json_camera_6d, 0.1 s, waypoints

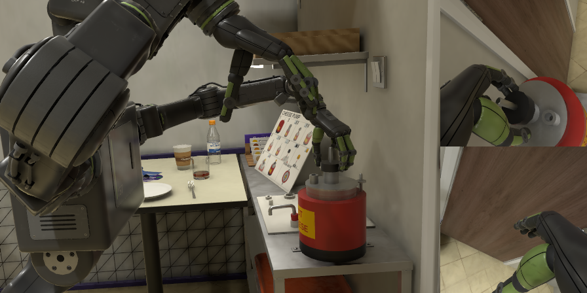R 66 -49 627, 6 98 19, 100 -5 -7, 96, tips 15 -12 123, 21 106 124, 4 106 125, -13 107 122, -28 104 102. L 280 43 1109, 6 98 19, -65 -11 75, 58, tips 15 -10 124, 24 -83 126, 7 -84 126, -10 -40 60, -22 -40 54. Base. Camera 501, -6 -98 -19
{"right": {"position": [0.066, -0.049, 0.627], "rotation": [0.062, -0.195, 0.979, 0.996, -0.047, -0.072], "gripper": 0.096, "thumb": [0.015, -0.012, 0.123], "index": [0.021, 0.106, 0.124], "middle": [0.004, 0.106, 0.125], "ring": [-0.013, 0.107, 0.122], "little": [-0.028, 0.104, 0.102]}, "left": {"position": [0.280, 0.043, 1.109], "rotation": [-0.758, 0.169, -0.630, -0.649, -0.107, 0.753], "gripper": 0.058, "thumb": [0.015, -0.010, 0.124], "index": [0.024, -0.083, 0.126], "middle": [0.007, -0.084, 0.126], "ring": [-0.010, -0.040, 0.060], "little": [-0.022, -0.040, 0.054]}, "base": [0.000, 0.000, 0.000]}

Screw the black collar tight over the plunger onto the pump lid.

{"right": {"position": [0.066, -0.049, 0.626], "rotation": [0.062, -0.196, 0.979, 0.996, -0.048, -0.072], "gripper": 0.096, "thumb": [0.015, -0.012, 0.123], "index": [0.021, 0.106, 0.124], "middle": [0.004, 0.106, 0.125], "ring": [-0.013, 0.107, 0.122], "little": [-0.028, 0.104, 0.102]}, "left": {"position": [0.280, 0.042, 1.108], "rotation": [-0.307, 0.190, -0.932, -0.950, 0.000, 0.313], "gripper": 0.059, "thumb": [0.015, -0.009, 0.124], "index": [0.024, -0.083, 0.126], "middle": [0.006, -0.083, 0.126], "ring": [-0.010, -0.040, 0.063], "little": [-0.021, -0.039, 0.058]}, "base": [0.000, 0.000, 0.000]}
